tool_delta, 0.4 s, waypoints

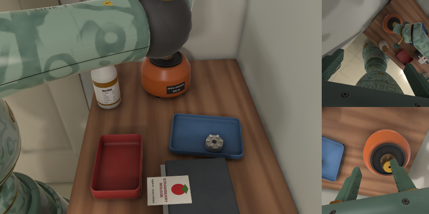R -1 350 620, 0 100 -2, -47 1 88, 53. L -129 -82 717, 6 100 4, 54 0 -84, 110. Camera 1339, -1 69 72, 100 1 0

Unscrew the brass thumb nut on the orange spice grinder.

R477522507500500560500 L500500500500499500500
